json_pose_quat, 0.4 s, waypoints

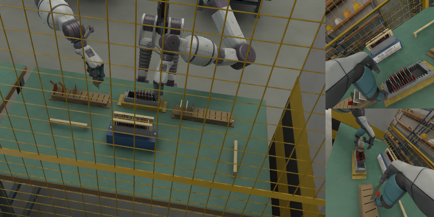R 615 -242 160, 1 -1 -100, 62 79 0, 29, tips 22 24 153, 22 91 155, 9 55 80. L 609 74 112, 0 -1 -100, -100 1 0, 43, tips 22 -14 153, 22 -101 155, 8 -55 92. Base. Camera 2002 209 1420, -70 -5 -71, -14 99 6
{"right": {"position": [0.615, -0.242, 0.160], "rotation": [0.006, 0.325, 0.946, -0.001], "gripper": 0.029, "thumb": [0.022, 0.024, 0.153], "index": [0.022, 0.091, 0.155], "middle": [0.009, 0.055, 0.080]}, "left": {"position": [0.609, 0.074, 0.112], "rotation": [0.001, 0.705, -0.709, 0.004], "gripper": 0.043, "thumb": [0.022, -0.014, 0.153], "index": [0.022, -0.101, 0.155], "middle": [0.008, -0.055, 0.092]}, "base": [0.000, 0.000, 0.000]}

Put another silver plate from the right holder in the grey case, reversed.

{"right": {"position": [0.609, -0.174, 0.158], "rotation": [0.001, -0.046, 0.999, 0.002], "gripper": 0.013, "thumb": [0.022, 0.030, 0.152], "index": [0.023, 0.085, 0.154], "middle": [0.009, 0.054, 0.081]}, "left": {"position": [0.617, 0.137, 0.112], "rotation": [0.000, 0.705, -0.709, 0.001], "thumb": [0.022, -0.015, 0.153]}}
